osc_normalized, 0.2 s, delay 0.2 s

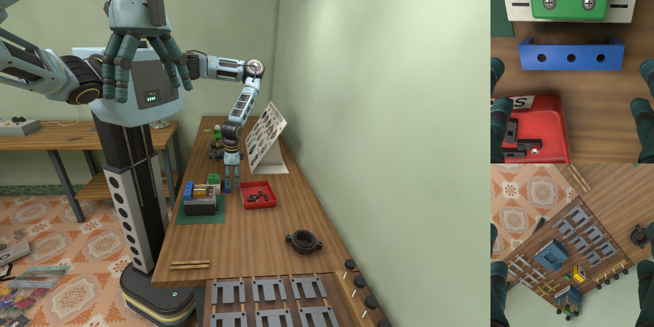R 400 -298 507, 0 0 -100, 18 98 0, 112, tips 19 -66 131, 19 66 131, -19 66 132, -19 -66 131. L 326 139 51, 0 0 -100, -49 87 0, 104, tips 18 60 131, 19 -60 131, -19 -61 131, -19 60 131. Base. Camera 721 -604 582, -36 80 -48, 91 42 3

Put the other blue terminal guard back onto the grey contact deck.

[0.002, -0.002, -0.001, 0.000, 0.000, 0.000, -1.00, 0.000, 0.000, 0.000, 0.000, 0.000, 0.000, 0.000, 0.000, 0.000, 0.000, 0.000, 0.000, 0.002, 0.001, -0.057, 0.000, 0.000, 0.000, -0.86, 0.000, 0.000, 0.000, 0.000, 0.000, 0.000, 0.000, 0.000, 0.000, 0.000, 0.000, 0.000, 0.000, 0.000, 0.000]
